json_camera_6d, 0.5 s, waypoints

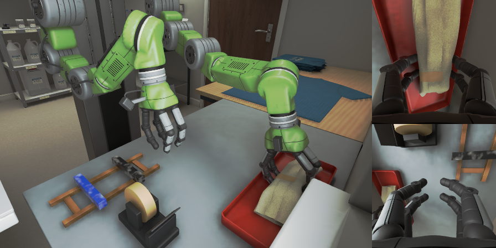R -49 46 542, 16 93 33, -71 -13 70, 25, tips 19 -21 147, 18 20 147, -18 20 147, -18 -20 147. L 263 142 551, 23 94 26, 69 3 -72, 60, tips 18 39 147, 18 -38 146, -18 -38 146, -18 39 147. Base. Camera 425, 1 -88 -48
{"right": {"position": [-0.049, 0.046, 0.542], "rotation": [-0.691, 0.339, -0.638, -0.706, -0.127, 0.697], "gripper": 0.025, "thumb": [0.019, -0.021, 0.147], "index": [0.018, 0.020, 0.147], "middle": [-0.018, 0.020, 0.147], "ring": [-0.018, -0.020, 0.147]}, "left": {"position": [0.263, 0.142, 0.551], "rotation": [0.686, -0.346, 0.641, 0.690, 0.028, -0.723], "gripper": 0.060, "thumb": [0.018, 0.039, 0.147], "index": [0.018, -0.038, 0.146], "middle": [-0.018, -0.038, 0.146], "ring": [-0.018, 0.039, 0.147]}, "base": [0.000, 0.000, 0.000]}

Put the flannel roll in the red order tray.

{"right": {"position": [-0.049, 0.046, 0.543], "rotation": [-0.691, 0.339, -0.638, -0.706, -0.127, 0.697], "gripper": 0.025, "thumb": [0.019, -0.021, 0.147], "index": [0.018, 0.020, 0.147], "middle": [-0.018, 0.020, 0.147], "ring": [-0.018, -0.020, 0.147]}, "left": {"position": [0.264, 0.149, 0.552], "rotation": [0.686, -0.346, 0.640, 0.687, 0.018, -0.726], "gripper": 0.045, "thumb": [0.019, 0.016, 0.142], "index": [0.018, -0.003, 0.137], "middle": [-0.018, -0.003, 0.137], "ring": [-0.018, 0.005, 0.138]}, "base": [0.000, 0.000, 0.000]}
